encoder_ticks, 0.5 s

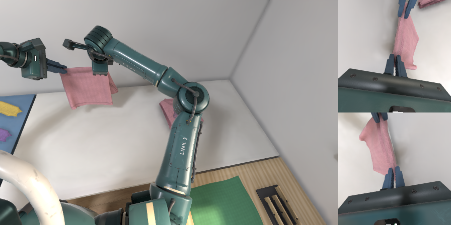R joints 113 28 -91 80 -90 71 -38, 612 -87 1042, 55 23 -81, 83 -3 56, 7. L joints 98 27 -72 78 -92 69 -48, 614 43 1042, 48 -50 -72, -83 2 -56, 6. Torso joints 252. Base. Camera 50 -209 1444, 58 -21 -78, -22 -97 10
3331,2369,1012,2957,1022,2861,1616,7,3166,2356,1231,2933,1004,2839,1501,6,252,0,0,2048

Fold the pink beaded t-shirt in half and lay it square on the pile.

3332,2369,1012,2958,1020,2862,1616,4,3168,2357,1231,2935,1004,2840,1502,5,252,0,0,2048
